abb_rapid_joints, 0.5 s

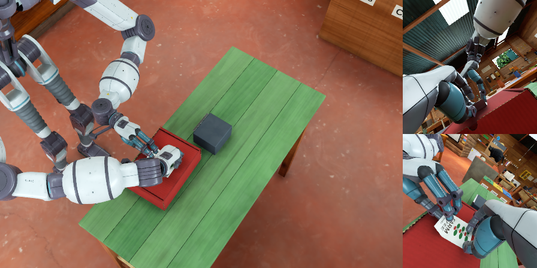R joints 85 30 -74 79 100 -64 -56, 747 -9 106, 0 3 -100, -7 100 3, 25, tips 22 36 153, 30 81 155, 6 81 155. L joints 44 31 -68 116 -58 -69 85, 654 -6 119, 84 -1 -54, -54 2 -84, 17, tips 21 -39 153, 30 -76 155, 6 -76 154. Torso joints 507. Base. Camera 1234 -491 1565, -28 40 -87, 81 58 0
T_ROB_R: MoveAbsJ [85.1,30.2,-74.5,78.7,100.1,-63.9,-55.8], vmax, fine, tool0;
T_ROB_R: g_MoveTo 24.8;
T_ROB_R: Set_thumb [22.3,36.0,153.3];
T_ROB_R: Set_index [30.0,81.2,154.8];
T_ROB_R: Set_middle [6.0,81.2,154.5];
T_ROB_L: MoveAbsJ [43.7,31.0,-67.6,115.6,-58.3,-68.7,85.4], vmax, fine, tool0;
T_ROB_L: g_MoveTo 16.6;
T_ROB_L: Set_thumb [21.3,-39.0,153.1];
T_ROB_L: Set_index [29.9,-76.0,154.7];
T_ROB_L: Set_middle [6.2,-76.0,154.3];
Set_torso [506.8];
Set_base [0.0,0.0,0.0];

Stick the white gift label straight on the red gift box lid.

T_ROB_R: MoveAbsJ [85.2,28.2,-73.6,73.9,101.0,-65.0,-59.2], vmax, fine, tool0;
T_ROB_R: g_MoveTo 30.0;
T_ROB_R: Set_thumb [16.8,31.2,154.0];
T_ROB_R: Set_index [30.0,81.3,154.8];
T_ROB_R: Set_middle [6.0,81.3,154.5];
T_ROB_L: MoveAbsJ [42.3,31.9,-68.5,119.7,-59.1,-71.0,83.4], vmax, fine, tool0;
T_ROB_L: g_MoveTo 12.9;
T_ROB_L: Set_thumb [20.6,-43.2,152.3];
T_ROB_L: Set_index [29.9,-75.4,154.8];
T_ROB_L: Set_middle [6.3,-76.1,154.3];
Set_torso [505.7];
Set_base [0.1,0.0,0.0];
